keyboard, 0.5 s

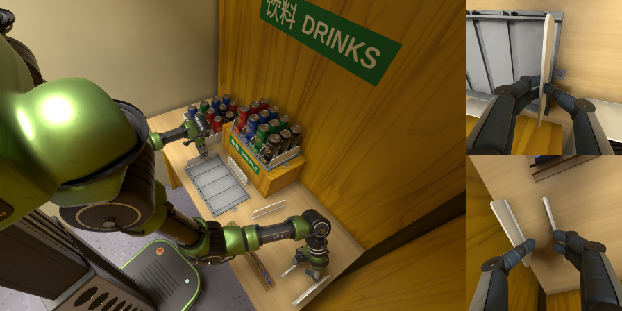R 326 897 226, 0 100 0, -33 0 94, 27, tips 0 -23 145, 12 22 147, -12 22 147. L -107 945 782, 14 98 -16, -52 21 83, 0, tips 0 5 143, 12 -8 146, -12 -8 146. Base. Camera 1010, 5 77 64, 100 -6 0

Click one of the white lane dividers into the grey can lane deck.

L> f3
